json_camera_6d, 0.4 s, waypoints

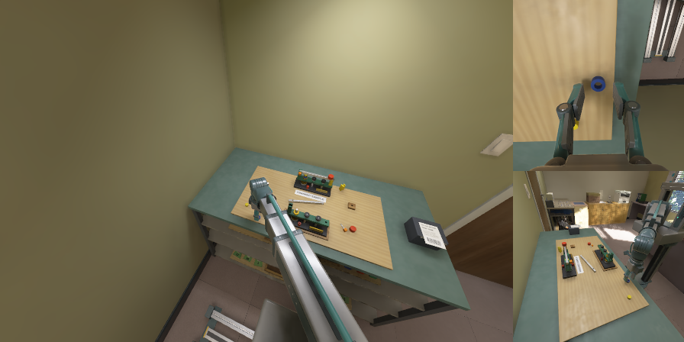R 10 233 916, 0 73 69, -36 64 -68, 40. Base. Camera 844, 0 -73 -69
{"arm": {"position": [0.010, 0.233, 0.916], "rotation": [0.932, 0.248, -0.265, -0.363, 0.640, -0.677], "gripper": 0.040}, "base": [0.000, 0.000, 0.000]}

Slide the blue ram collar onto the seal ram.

{"arm": {"position": [0.010, 0.246, 0.929], "rotation": [0.932, 0.248, -0.265, -0.363, 0.640, -0.677], "gripper": 0.040}, "base": [0.000, 0.000, 0.000]}
